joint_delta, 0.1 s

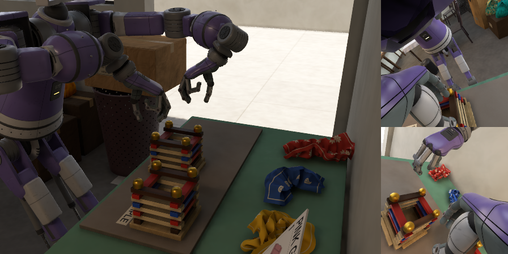R joints 119 54 -94 134 61 -65 57, 432 -85 220, 1 0 -100, 87 50 0, 40, tips 16 19 124, 23 74 126, 6 74 125, -10 40 64. L joints 118 21 -95 60 125 -109 -121, 502 107 222, 1 0 -100, 96 26 1, 40, tips 16 -19 124, 24 -74 126, 6 -74 125, -10 -40 63. Torso joints 444. Base. Camera 922 -1007 634, -34 85 -39, 93 37 1

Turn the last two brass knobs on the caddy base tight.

R509592511475568536374501t500500500i500500500m500500500r500500502 L503603516598531565631501t499500500i500500500m500500500r500500502 B500500500
